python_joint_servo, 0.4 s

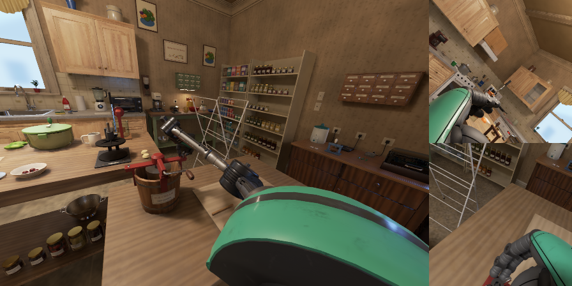R joints 60 56 -30 72 19 -101 103, 544 -603 1058, 33 -10 -94, -30 -95 0, 12, tips 16 32 124, 23 58 124, 6 60 125, -9 41 57, -21 40 52. L joints 17 -4 13 134 13 -45 67, 529 255 1245, 83 -54 9, -51 -82 -25, 96, tips 15 12 123, 21 -106 124, 4 -106 125, -13 -107 122, -28 -104 102. Torso joints 283. Base. Head -60 18. Camera 76 -81 1386, 45 -82 -35, -86 -50 7
right.servo_j([1.045, 0.975, -0.523, 1.249, 0.334, -1.759, 1.793])
right.gripper.move(0.012)
right.move_thumb(0.016, 0.032, 0.124)
right.move_index(0.023, 0.058, 0.124)
right.move_middle(0.006, 0.060, 0.125)
right.move_ring(-0.009, 0.041, 0.057)
right.move_little(-0.021, 0.040, 0.052)
left.servo_j([0.304, -0.078, 0.223, 2.341, 0.229, -0.780, 1.164])
left.gripper.move(0.096)
left.move_thumb(0.015, 0.012, 0.123)
left.move_index(0.021, -0.106, 0.124)
left.move_middle(0.004, -0.106, 0.125)
left.move_ring(-0.013, -0.107, 0.122)
left.move_little(-0.028, -0.104, 0.102)
torso.move(0.283)
base.move(0.000, 0.000, 0.000)
head.move(-1.048, 0.320)

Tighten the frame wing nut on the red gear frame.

right.servo_j([1.196, 0.800, -0.572, 0.997, 0.136, -1.928, 2.069])
right.gripper.move(0.000)
right.move_thumb(0.016, 0.039, 0.122)
right.move_index(0.023, 0.057, 0.124)
right.move_middle(0.006, 0.056, 0.124)
right.move_ring(-0.010, 0.042, 0.056)
right.move_little(-0.021, 0.042, 0.051)
left.servo_j([0.302, -0.080, 0.221, 2.344, 0.228, -0.780, 1.163])
head.move(-1.046, 0.320)
